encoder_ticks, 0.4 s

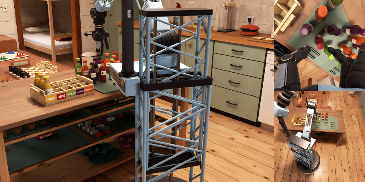R joints -7 33 12 103 -14 42 48, 714 180 1009, 7 -2 -100, 93 -36 8, 55, tips 0 -40 176, 30 125 157, 0 38 178, -30 124 157. Torso joints 544. Base. Camera -1354 562 1464, 90 -28 -33, -30 -96 0
1965,2424,2186,3216,1892,2525,2597,55,0,-40,176,30,125,157,0,38,178,-30,124,157,544,0,0,2048

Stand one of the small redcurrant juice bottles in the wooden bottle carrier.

1972,2425,2183,3215,1891,2525,2590,55,0,-39,176,30,125,156,0,38,178,-30,124,157,544,0,0,2048
